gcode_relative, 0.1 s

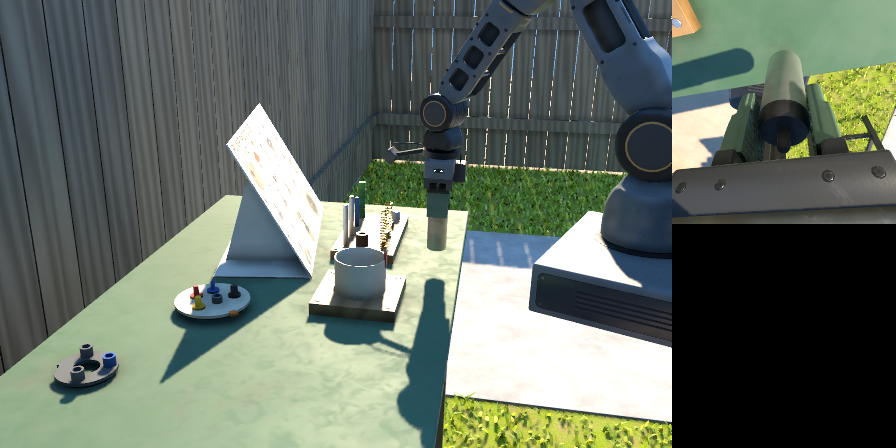R 438 -12 130, 1 0 -100, 37 -93 0, 38. Base. Camera -124 1165 561, 53 -78 -34, -83 -56 0

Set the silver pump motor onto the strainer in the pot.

G91 G1 X4.1 Y20.8 Z14.4 A0.0 B0.0 C0.0 S27.6
